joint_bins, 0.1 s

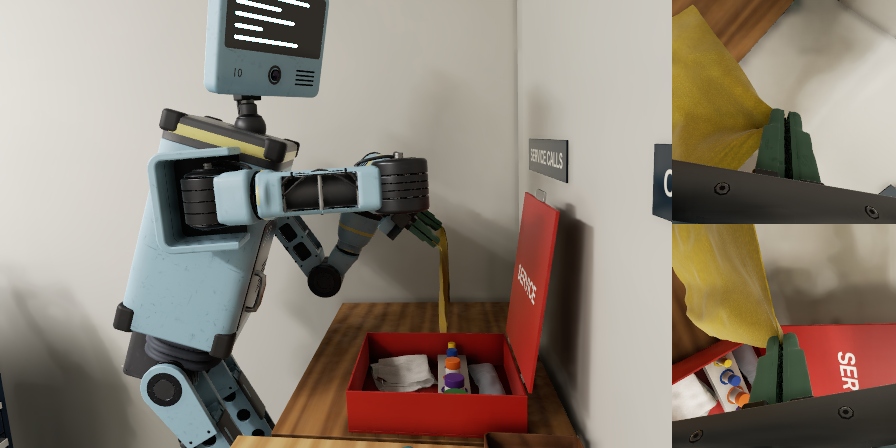R joints 111 10 -93 116 44 -102 22, 478 13 1045, 74 -5 -67, 66 -15 74, 2. L joints 45 1 -9 132 -5 -107 123, 519 220 1046, 77 4 -64, 56 44 70, 2. Torso joints 460. Base. Camera 285 -1179 1285, -2 99 -16, 100 1 -6

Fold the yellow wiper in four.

127 128 128 126 128 130 127 3 127 126 129 126 125 132 139 13 129 128 128 128
